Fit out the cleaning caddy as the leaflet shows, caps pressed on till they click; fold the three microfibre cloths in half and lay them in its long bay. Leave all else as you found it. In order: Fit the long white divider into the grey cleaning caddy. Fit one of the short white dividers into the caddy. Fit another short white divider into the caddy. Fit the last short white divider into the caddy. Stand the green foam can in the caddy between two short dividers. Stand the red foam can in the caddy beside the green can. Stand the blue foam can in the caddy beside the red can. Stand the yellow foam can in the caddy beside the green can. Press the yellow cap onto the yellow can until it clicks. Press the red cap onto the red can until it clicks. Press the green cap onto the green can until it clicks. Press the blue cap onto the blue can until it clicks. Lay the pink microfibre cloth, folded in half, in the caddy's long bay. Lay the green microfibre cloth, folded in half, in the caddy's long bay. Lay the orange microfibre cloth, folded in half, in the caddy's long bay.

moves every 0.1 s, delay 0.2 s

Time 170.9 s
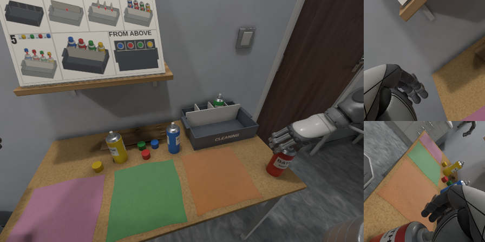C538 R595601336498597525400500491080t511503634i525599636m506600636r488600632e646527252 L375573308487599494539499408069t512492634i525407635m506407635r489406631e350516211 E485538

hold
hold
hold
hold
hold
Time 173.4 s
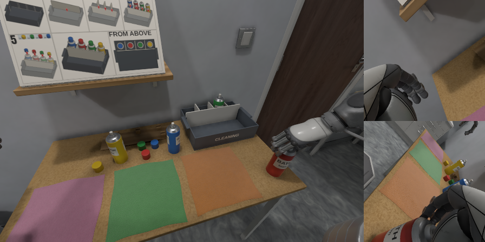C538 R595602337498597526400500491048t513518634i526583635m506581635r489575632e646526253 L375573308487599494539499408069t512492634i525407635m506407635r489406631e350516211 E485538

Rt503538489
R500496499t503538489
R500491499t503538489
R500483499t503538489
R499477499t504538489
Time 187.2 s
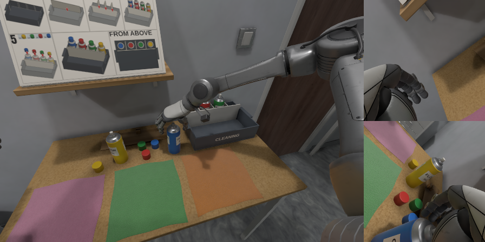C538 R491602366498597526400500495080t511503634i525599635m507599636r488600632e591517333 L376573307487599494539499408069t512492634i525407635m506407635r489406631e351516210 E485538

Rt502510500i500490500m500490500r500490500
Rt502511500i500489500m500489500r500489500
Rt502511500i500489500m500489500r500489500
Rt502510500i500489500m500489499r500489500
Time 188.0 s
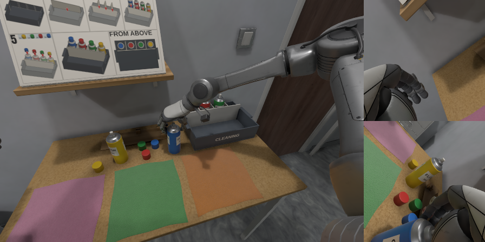C538 R491602366498597526400500495051t513516634i525584635m507582636r488579632e591517333 L376573307488599494539499408069t512492634i525407635m506407635r489406631e351516210 E485538

Rt503537490m499490497
Rt503538489i498475494m500486496r500497500
Rt503537490i498474494m500486497
Rt503537489
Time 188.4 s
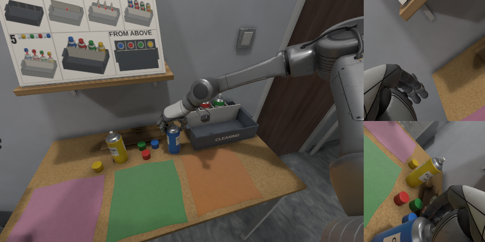C538 R491602366498597526400500495049t513518634i525584635m506582635r488577632e591517333 L376573307487599494539499408069t512492634i525407635m506407635r489406631e350516210 E485538

R501498499t503538489
R502494498t503538489
R503488497t503538489
R504481496t503538489
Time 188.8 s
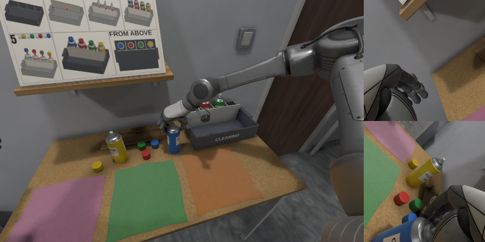C538 R491602366498597526400500495049t513518634i526584635m506582636r488576632e591517333 L376573307488599494539499408069t512492634i525407635m506407635r489406631e351516210 E485538

R506476495500499500500t503538489
R508474491500498500500t503538489
R511474487500497500500t503538489
R512474485500496500500t503538489
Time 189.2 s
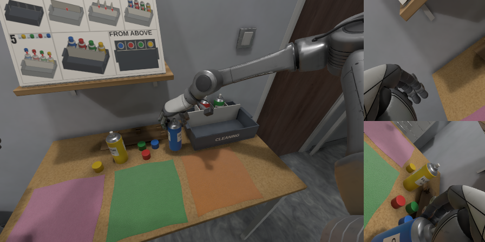C538 R494591363498596526400500493049t513518634i526584635m506582636r488576632e595513329 L376573307488599494539499408069t512492634i525407635m506407635r489406631e351516210 E485538

R513474485500496500500t503538489
R515475488499496500500t503538489
R516477492499496500500t503538489
R518481501t503538489
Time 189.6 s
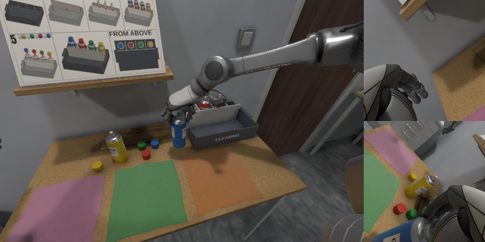C538 R499582358496596526401499487049t513518634i526584635m506582636r488576632e603510323 L376573307488599494539499408069t512492634i525407635m506407635r489406631e351516210 E485538

R521484509500498499500t503538489
R523486514500497499500t502538489
R524486516t502538489
R522487517500499500500t502538489
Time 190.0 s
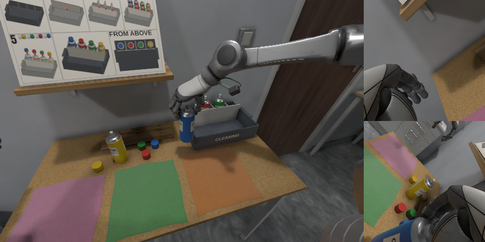C538 R509574362495597526402500483049t513518634i526584635m506582636r488576632e610512319 L375573308488599494539499408069t512492634i525407635m506407635r489406631e350516210 E485538

R518488518t502538489
R512493522500502500500t502538489
R507496527500504500500t502538489e492500507
R504498529500505500500t502538489
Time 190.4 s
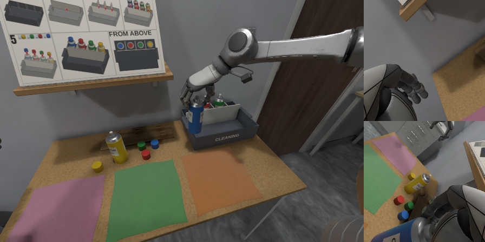C538 R515571372495597526401499484049t513518634i526584635m506582636r488576632e612514318 L375573308487599494539499408069t512492634i525407635m506407635r489406631e350516210 E485538

R503498529500505500500t502538489
R503498529501505500500t502538489
R502498530501505500500t502538489
R502499530501505500500t502538489
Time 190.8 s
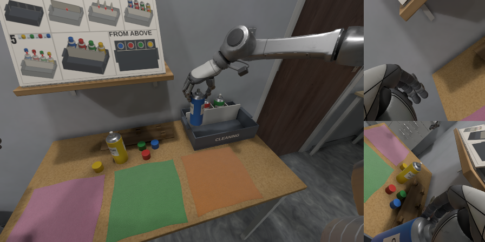C538 R517571383497597525400499490049t513518634i526584635m506582636r488576632e608515321 L375573307487599494539499408069t512492634i525407635m506407635r489406631e350516210 E485538

R500499529501504499500t502538489
R496499528t502538489
R493500528501499500500t502538489
R493501528t502538489
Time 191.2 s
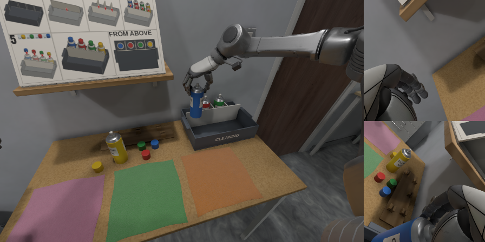C538 R516571397499597525400500495049t513518634i526584635m506582636r488576632e601517327 L375573307487599494539499408069t512492634i525407635m506407635r489406631e350516210 E485538

R493500527501498500500t502538489
R493500524501498500500t502538489
R494500520t502538489
R496500515501499500500t502538489
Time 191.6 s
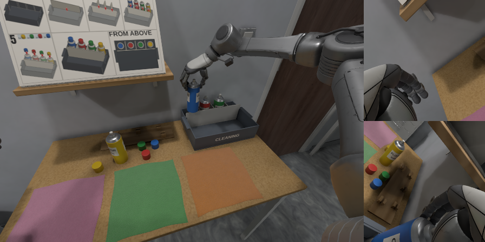C538 R513572410498597525400500492049t513518634i526584635m506582636r488576632e591521334 L376573307487599494539499408069t512492634i525407635m506407635r489406631e350516209 E485538

R497499510t502538489
R499498504t502538489
Rt502538489
Rt501538489m500487497
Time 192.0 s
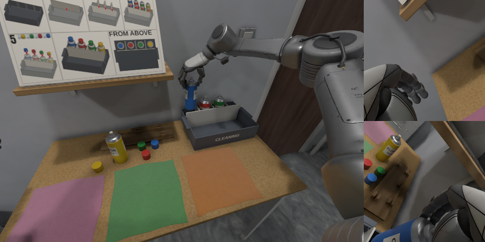C538 R512572415498597526400500491049t513518634i526584635m506582636r488576632e586524337 L376573307487599494539499408069t512492634i525407635m506407635r489406631e351516209 E485538

Rt501538489
R500499499t501538489
R500502499t501538489
R501506499t501538489
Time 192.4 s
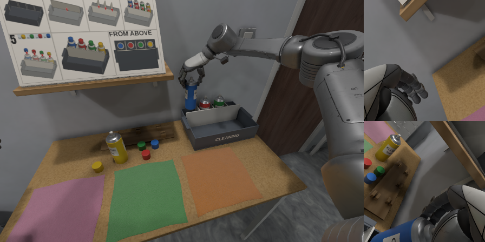C538 R512572415498597526400500491049t513518634i526584635m507582636r488576632e586523337 L376573307487599494539499408069t512492634i525407635m506407635r489406631e350516209 E485538

R501511499t501538489
R501515499t501538489
R501519498t501538489
R501520499t501538489
